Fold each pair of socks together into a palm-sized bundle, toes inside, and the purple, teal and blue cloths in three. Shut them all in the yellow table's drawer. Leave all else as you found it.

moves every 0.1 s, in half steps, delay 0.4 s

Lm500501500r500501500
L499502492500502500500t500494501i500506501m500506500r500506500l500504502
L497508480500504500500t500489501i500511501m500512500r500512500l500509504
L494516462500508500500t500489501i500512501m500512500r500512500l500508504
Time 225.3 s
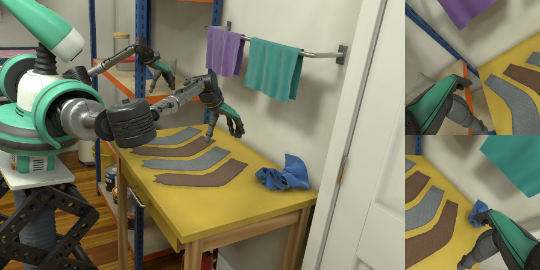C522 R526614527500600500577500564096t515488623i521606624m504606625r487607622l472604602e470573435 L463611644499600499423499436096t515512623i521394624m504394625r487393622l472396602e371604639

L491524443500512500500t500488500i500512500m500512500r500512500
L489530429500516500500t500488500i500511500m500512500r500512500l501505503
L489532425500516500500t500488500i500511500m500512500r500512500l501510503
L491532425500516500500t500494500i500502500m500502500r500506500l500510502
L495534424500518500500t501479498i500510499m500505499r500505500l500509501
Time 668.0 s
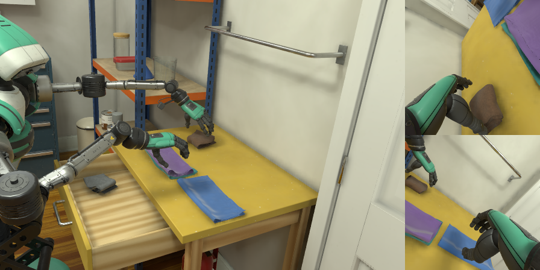C522 R488633518544587523577450540051t515514625i521579625m504579625r487580622l473582609e408618423 L507647617524591532421500561096t515512623i521394624m504394626r487393622l472399604e394605619

Lt500506497i500492496m500495497r500498499l500496498
Lt500515492i500483490m500487492r500491495l499492495
Lt501520487i500482488m500484489r500484489l499488492
Lt499518487i500485488m501484488r500482487l498482485
Li500490491m501488491r500488491l498482483
Lt500504494m500492493r500491493l498488488
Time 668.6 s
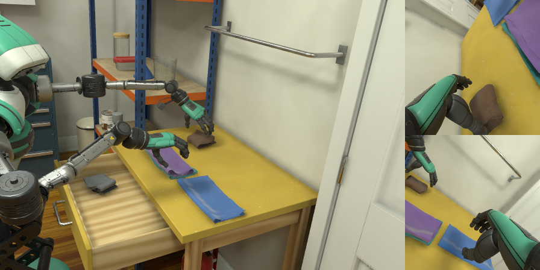C522 R488633518544587523577450540051t515514625i521579625m504579625r487580622l473582609e408618423 L507647617525591532421500561096t515515622i521390622m504391624r487392621l472398603e394605619

Lr500495495l499494493
Lm500498498
L500500502t500496505i500506505m500504504r500505504l501505505
L501504504r500504504l501504505
L501508506m500505504r500504504l501504504
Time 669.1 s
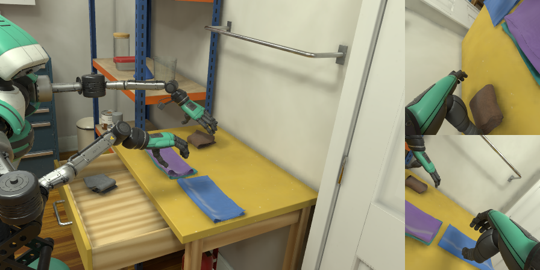C522 R488633518544587523577450540051t515514625i521579625m504579625r487580622l473582609e408618423 L507647617525591532421500561096t514536607i521371608m504372610r487373608l470377586e394605619

L503514510502500498500t500497503i500505504m500505504r500505504l501502503
L504520512t500497502
L504524512t500497502l501502502
L505524509m500501500r500501501
L505526509t500497501i500503501m500502500
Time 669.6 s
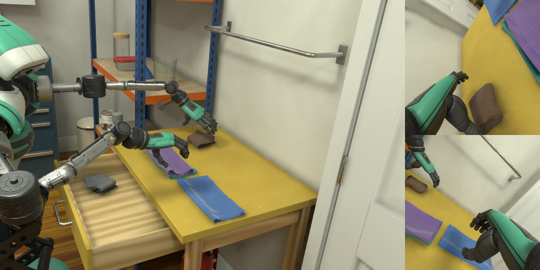C522 R488633518544587523577450540051t515514625i521579625m504579625r487580622l473582609e408618423 L507648618525591532421500561096t515532611i521376612m504375613r487374609l471380589e394606619

L505528509502500500500t500500499i500502502m500502502r500502501l500501501
L507528509t500499500i500501500m500499500l500501502
L505524507t500494503i500503502m500501501
L503518504t500500501i500501500m500501501
L503510504t500499501i500499500r500500501
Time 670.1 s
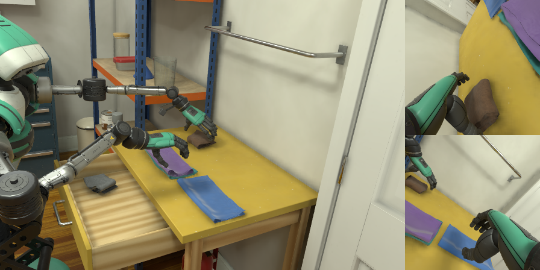C522 R488633518544587523577450540051t515514625i521579625m504579625r487580622l473582609e408618423 L508655621525591533421500561096t515527614i521381615m504379615r487378612l472382591e395609617

Lt500502499i500499500
L500500500t500494502i500504502m500503501
Lt500499500i500501500m500501500
Li500499499
Lm500499500
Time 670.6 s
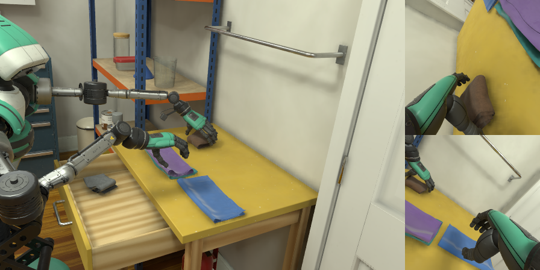C522 R488633518544587523577450540051t515514625i521579625m504579625r487580622l473582609e408618423 L509660622525591533421500561096t515526615i521382616m504380617r488380613l472385594e397611613

hold
Lt500501500
L500496500
hold
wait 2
L500506500500500498500t500499500r500501500l500499500
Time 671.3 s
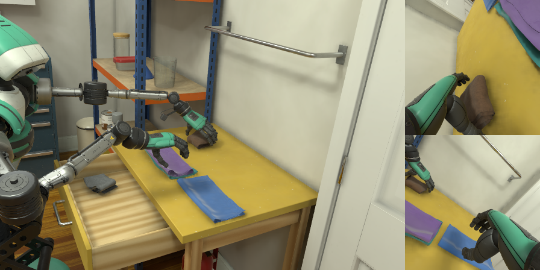C522 R488633518544587523577450540051t515514625i521579625m504579625r487580622l473582609e408618423 L509660622526591534421500561096t515525615i521381616m504381617r488380614l472385594e397611613

L500514500498500498500t500495502i500501500m500502500r500503501l500501501
L500518502498500498500t500498502i500501501m500501500
L500514502498500498500t500496503m500501501r500504503l500503503
L500510500t500501500i500499500r500501501l500502502
L502504500500500498500t500497502i500504503m500504503r500504503l500504503
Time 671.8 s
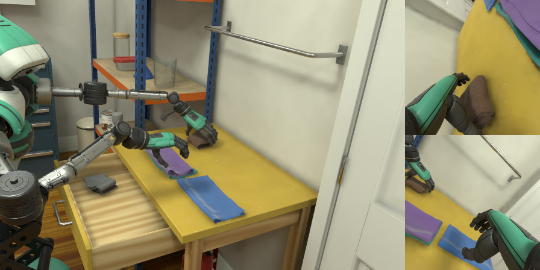C522 R488633518544587523577450540051t515514625i521579625m504579625r487580622l473582609e408618423 L510660622526591533421501561096t515525616i521381616m504381617r488381614l472385594e397611613

L502500498m500505503
Li500505503m500505503r500504503l500504503
L498496500t500498501i500505503m500504503r500504503l500503502
Lt500497502i500505503m500504503r500505503l500505503
L500494500t500493504m500505503r500505502
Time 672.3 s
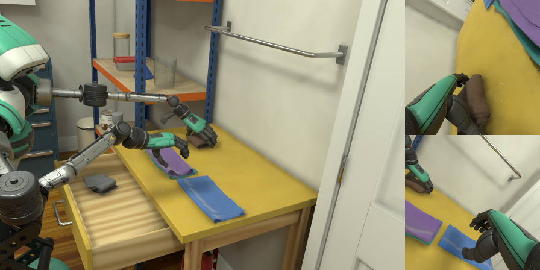C522 R488633518544587523577450540051t515514625i521579625m504579625r487580622l473582609e408618423 L510663622527591532421502561096t515522618i521382617m504383619r488384616l472388597e397613612

Li500505503m500505503r500506501l500504503
L500496500t500493503i500505503m500506502r500504501
L498496500t500497501m500501500
Lt500491503i500504501m500502500r500503500l500503502
L500498500t500482504i500508503m500505501r500504500l500503502
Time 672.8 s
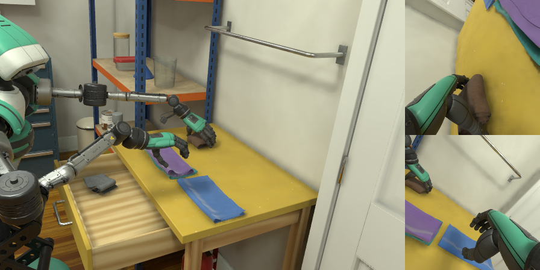C522 R488633518544587523577450540051t515514625i521579625m504579625r487580622l473582609e408618423 L510662622527591532421502561096t515516622i521390622m504391624r488392621l472395601e397613613

Lt500478504i500510503m500507501
Lt501484502m500508500r500505500l500504502
Lt501494501i500504501m500504500
Lt502492500i500504501m500503500
Lt502491500i500504501m500503500r500502500
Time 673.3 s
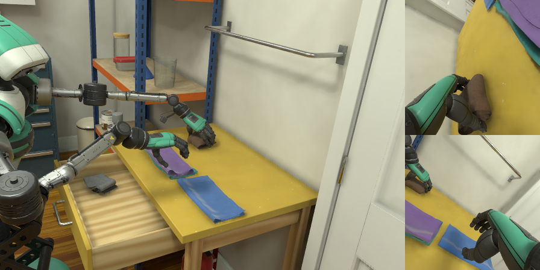C522 R488633518544587523577450540051t515514625i521579625m504579625r487580622l473582609e408618423 L510662622527591532421502561089t514502626i521399626m504397626r488398621l472399604e396613613

Lt502490500i500504501
L500502500t502492500r500502500l500501501
Lt502493499i500504500m500502500r500502500l500502501
hold
L500502502t502495499i500504499m500503500r499502500l500502501
Lt502495499i500505499m500504500r499504500l500503501
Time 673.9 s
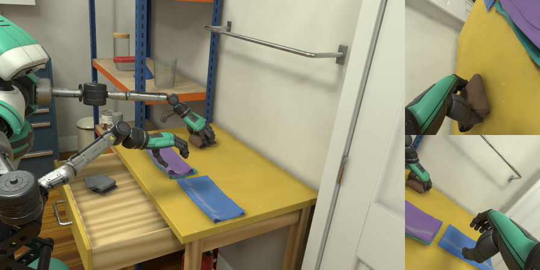C522 R488633518544587523577450540051t515514625i521579625m504579625r487580622l473582609e408618423 L510662622527591532421502561066t513488627i521408628m504405626r488403621l472402606e397612613

Lt501494498i500507498m500506499r500506500l500505502
Lt501491497i500512498m500512499r500509500l500508502
Lt501495498i500509499m500509500l500506501
Lt500506500i500502500m500503500r500502500l500501500
Lt500517501i501494500m500495500r500497500l501498500
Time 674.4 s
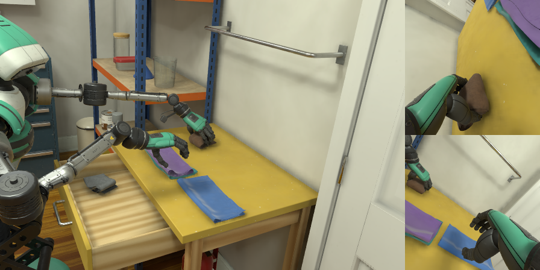C522 R488633518544587523577450540051t515514625i521579625m504579625r487580622l473582609e408618423 L510661622528591532421503561055t515481626i521412627m504409626r487407621l472407608e397612613

Lt499519501i501491500m500493500r500496500l500496499
Lt500514500i501491499
Lt500510499i501493499
Lt500504499
Lt501503500
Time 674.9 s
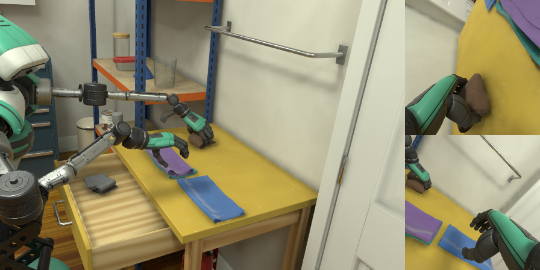C522 R488632518544587523577450540051t515514625i521579625m504579625r487580622l473582609e408618423 L510662622528591532421503561055t515486624i520417626m504415625r487412621l472410609e397612613

Lt501500500
Lt500499500
Lt500498500i500500501
hold
Li500501501
Lt500497500i500503500m500502500r500502500l499498499
Lt500494501i500501500m500501500r500505500l499501500
Lt500486500i500506500m500503500
Lt501479499i500510500m500506500r500504500l500500499
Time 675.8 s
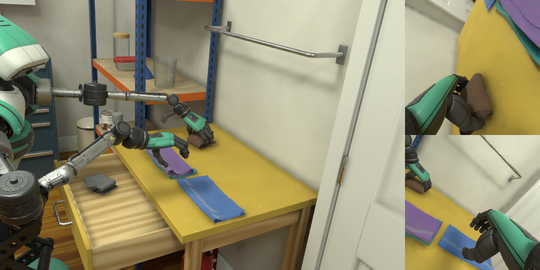C522 R488632518544587523577450540051t515514625i521579625m504579625r487580622l473582609e408618423 L510662622528591532421503561071t515496624i521409626m504411625r487411621l473412610e397612613

Lt501481498i500511500l500499499
Lt501486498i500511500m500508500r500506500l499502498
Lt500494499m500507500r500507500l500507499
Lt500501500i500505499m500504499r500505500l500505499
Lt499510502i500500499m500499500r500499500l499497499
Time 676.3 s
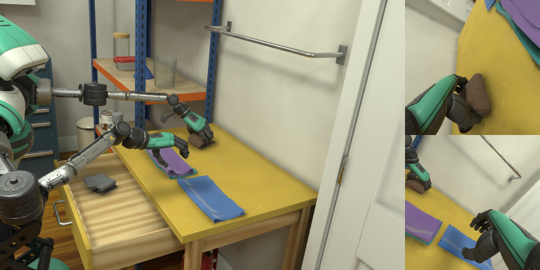C522 R488633518544587523577450540051t515514625i521579625m504579625r487580622l473582609e408618423 L510662622528591532421503561050t515480624i521415626m504416625r487416621l473417611e397612613

Lt499515502i500497500m500496500r500496500l499493499
Lt500514501
Lt500510500i500497501
Lt500507499i501498500
Lt500501500i501498500
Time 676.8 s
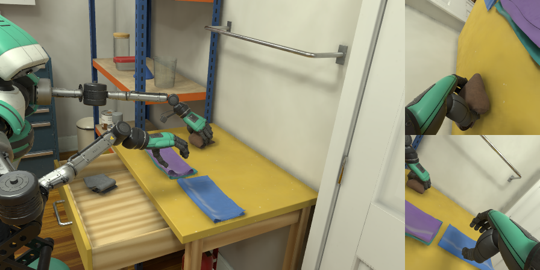C522 R488633518544587523577450540051t515514625i521579625m504579625r487580622l473582609e408618423 L510662622528591532421503561042t515478624i521421625m504421625r487421621l473420610e397612613

Lt500496500i501501500m500502500r500502500l500502500
Lt501490500i500504500r500506500l500506500
Lt501483499i500508500m500504500
Lt501479497i500512499m500505499r500505500l500505500
Lt501483497i500512499m500506499r500505500l500504500
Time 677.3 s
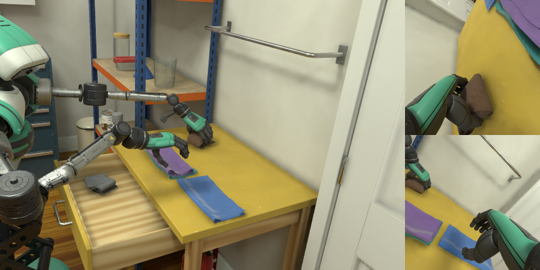C522 R488633518544587523577450540051t515514625i521579625m504579625r487580622l473582609e408618423 L510662623528591532421503561056t515490624i521419625m504419625r487418621l472416609e397612613

Lt500491498m500506499r500506500l500506500
Lt500497499i500506499m500505500r500506500l500506500
Lt500502501i500503500m500502501r500503500l500503500
Lt499508502i500499500m500499501r500498500l500498500
Lt499511502i501496501m500497501r500496500l500495500
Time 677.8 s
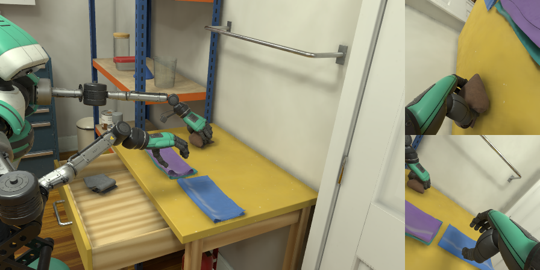C522 R488633518544587523577450540051t515514625i521579625m504579625r487580622l473582609e408618423 L510662622528591532421503561027t516469622i520428625m504425624r487426621l472424609e397612613

Lt499510501r500496500
Lt500508501i501495501
Lt500503501i501495501
Lt500501500i500495500
Lt500496500i500499501m500503500r500502500l500502500
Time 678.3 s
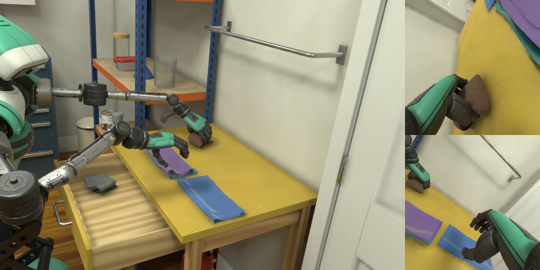C522 R488632518544587523577450540051t515514625i521579625m504579625r487580622l473582609e408618423 L510662622528591532421503561034t515477624i521429625m504426625r487427621l472425609e397612613

Lt501491499i500503500m500502500r500507500l500507500
Lt501485497i500508499m500504499
Lt501481496i500511498m500505499r500506500l500506500
Lt501489498i500508499m500504499r500504500
Lt501491498i500508499m500504500r500503500l500503500
Lt500496499i500506499r500503500l500503500
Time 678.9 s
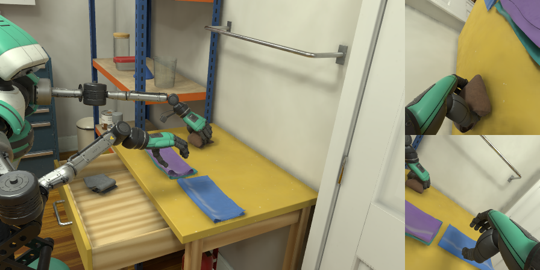C522 R488632518544587523577450540051t515514625i521579625m504579625r487580622l473582609e408618423 L510661622528591532421503561036t515479624i521427626m504427625r487428622l472426609e397612613

Lt500499500i500505499r500503500l500504500
Lt500501501i500503500r500504500
Lt500502501i500502500l501503500
Lt500502501
Lr500502500
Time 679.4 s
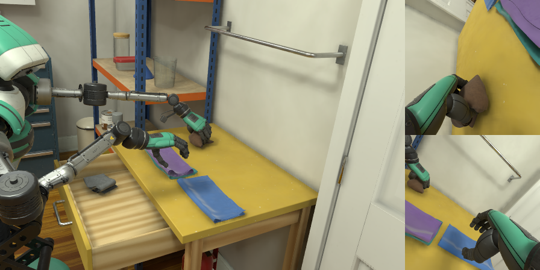C522 R488633518544587523577450540051t515514625i521579625m504579625r487580622l473582609e408618423 L510662622528591532421503561016t516465622i521435625m504433625r487435622l472433609e397612613

Lt500501500l500501500
hold
Lt500501500i501501500
hold
hold
Li500501500
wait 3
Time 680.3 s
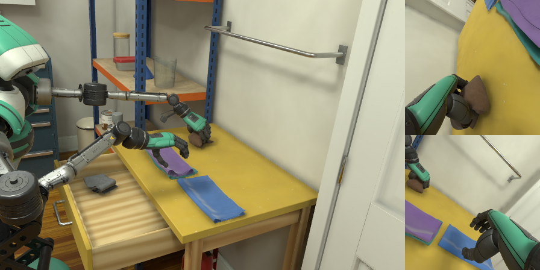C522 R488633518544587523577450540051t515514625i521579625m504579625r487580622l473582609e408618423 L510661622528591532421503561021t515471624i521435625m504433625r487439622l473437609e397612613

L498498500t500496499i500503499m500501500
L498496500t501489497i500506498m500503499
L498490498t501482495i500510498m500505499
L497482496498500500500t501489497i500506498m500503499
L495474495496500503500t500498500i500502500m500501500l500501500
L493470493496500503500r500502500e497478509
L492464489496500503500t499501501m500499501e496476513
L491460491497502505500t499501500i500502500l500501500
L488462488497504505500m500500501l500501500
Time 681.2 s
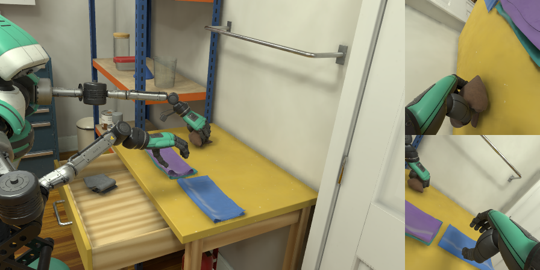C522 R488633518544587523577450540051t515514625i521579625m504579625r487580622l473582609e408618423 L510660622527591532421502561011t516463622i521438625m504437624r487439622l473437609e396612615

L488466490497504505500t500499500r500501500
L488474490l500501500
L493484493496500503500t500499500
Lr500501500l500501500
hold
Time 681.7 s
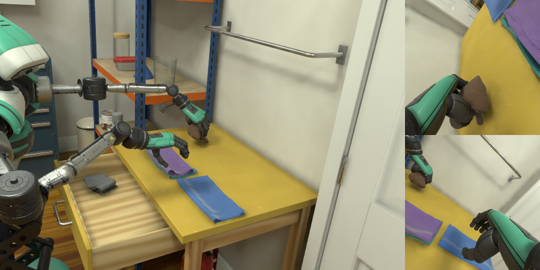C522 R488633518544587523577450540051t515514625i521579625m504579625r487580622l473582609e408618423 L508651620525593529421502562016t515468624i521438625m504436625r487441622l473439609e395607617

Lt500499500i500501500
hold
hold
Lt500499500
hold
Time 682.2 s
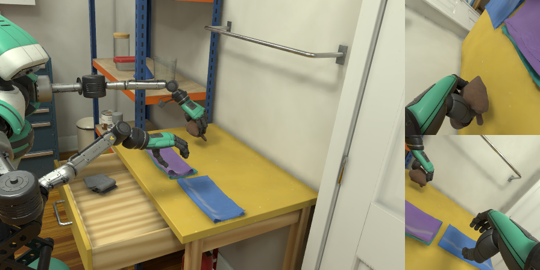C522 R488633518544587523577450540051t515514625i521579625m504579625r487580622l473582609e408618423 L506648618523594527422502562016t515469624i521438625m504436625r487442622l472440609e394605618

hold
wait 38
L495492495
L488484488502500498500
L479472479502502498500
L469464470
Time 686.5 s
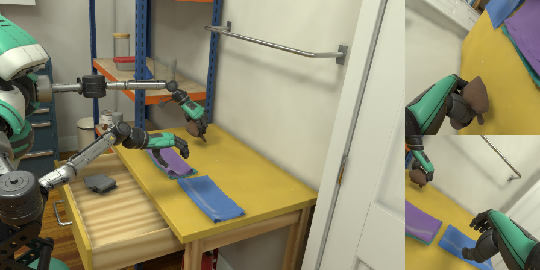C522 R488633518544587523577450540051t515514625i521579625m504579625r487580622l473582609e408618423 L506648618523594527422502562017t515469624i521438625m504436625r487442622l472440609e394605618

L466460465500504500500
L464464463502504500500
L462472461e474480530
L462478461500502500500e476480528
L460482462
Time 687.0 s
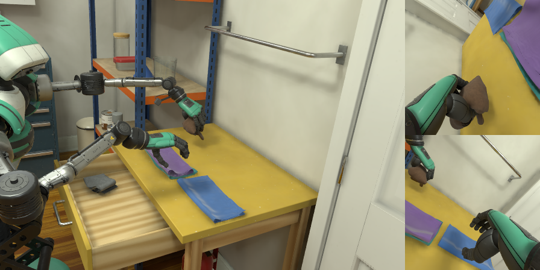C522 R488633518544587523577450540051t515514625i521579625m504579625r487580622l473582609e408618423 L502643614525593527422502563017t515469624i521438625m504436625r487442622l472440609e390603625

L459486460500502500500
L459486458500502500500
L457490458
L457490456498502502500
L455492456
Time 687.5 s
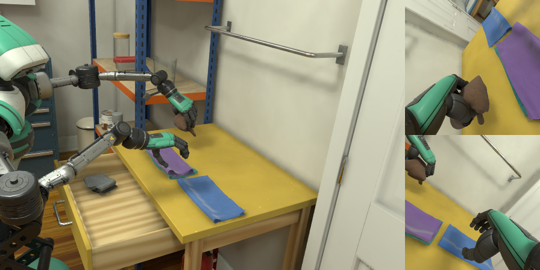C522 R488633518544587523577450540051t515514625i521579625m504579625r487580622l473582609e408618423 L493636604526593528424502565017t515469624i521438625m504436625r487442622l472440609e384599633

L455492456500502500500
L455492456500502500500e485486510
L455494456
L453496457500502502500
L455498456
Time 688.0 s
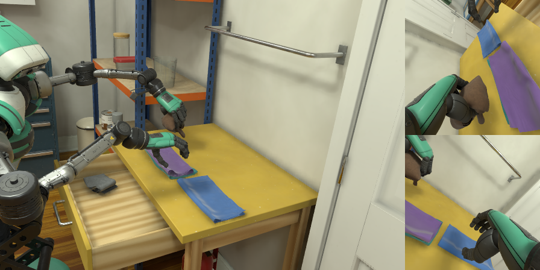C522 R488633518544587523577450540051t515514625i521579625m504579625r487580622l473582609e408618423 L482633593526593527425502566017t515469624i521438625m504436625r487442622l472440609e379597637

L455496458500502500500
L453498459498502500500
L451500459
L453502459498502502500e496488501
L453504459
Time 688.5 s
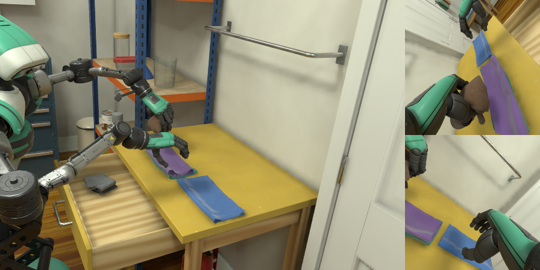C522 R488633518544587523577450540051t515514625i521579625m504579625r487580622l473582609e408618423 L470632581526593527426502567017t515469624i521438625m504436625r487442622l472440609e376595639

L451506457498502502500
L449508457498502502500
L451508459498502502500
L452508461498502502500
L454510461498502502500
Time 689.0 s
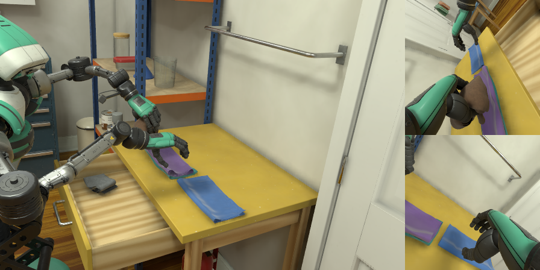C522 R488633518544587523577450540051t515514625i521579625m504579625r487580622l473582609e408618423 L458632571526593526427502568017t515469624i521438625m504436625r487442622l472440609e374593640

L456510462
L458512464498502502500e507494493
L460514466
L460520466500502500500r500501500
L460530466500502500500
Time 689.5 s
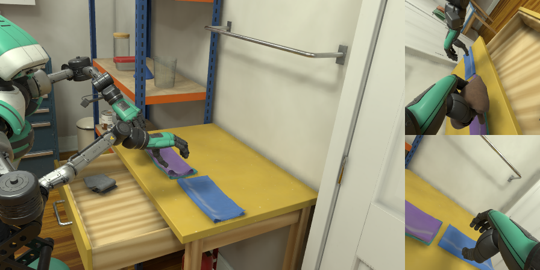C522 R488633518544587523577450540051t515514625i521579625m504579625r487580622l473582609e408618423 L445634560526594524428502569017t515469624i521438625m504436625r487442622l472440609e375593640

L463540467
L465548469500502502500
L472550474
L481554483500502500500e513520492
L488556490e511520490
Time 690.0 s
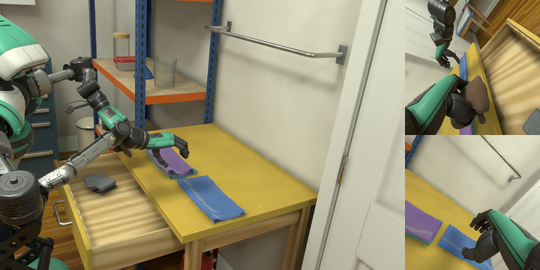C522 R488633518544587523577450540051t515514625i521579625m504579625r487580622l473582609e408618423 L435638551526594523429502570017t515469624i521438625m504436625r487442622l472440609e378593638

L493558493502500498500
L495560495
L495562497504500497500
L500562500503500495500
L502562502505500493500
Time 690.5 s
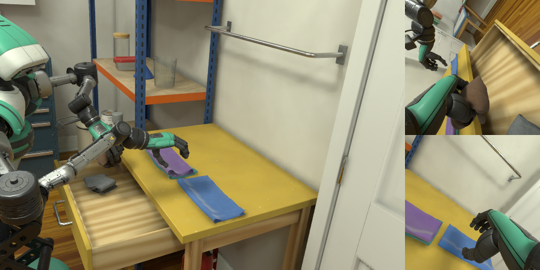C522 R488633518544587523577450540051t515514625i521579625m504579625r487580622l473582609e408618423 L428653545525594523430502571017t515469624i521438625m504436625r487442622l472440609e382598635

L505560505507500493500e509528491
L510558511507500493500e507524491
L514554514507500493500e503524493
L519548515507500493500
L516536514
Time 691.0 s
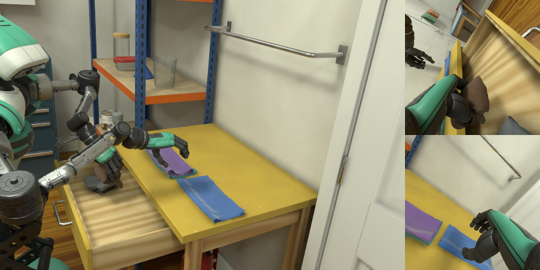C522 R488633518544587523577450540051t515514625i521579625m504579625r487580622l473582609e408618423 L428668544528593525430502571017t515469624i521438625m504436625r487442622l472440609e384608632

L512524510502500498500
L505512507502500498500
hold
L500498500
hold
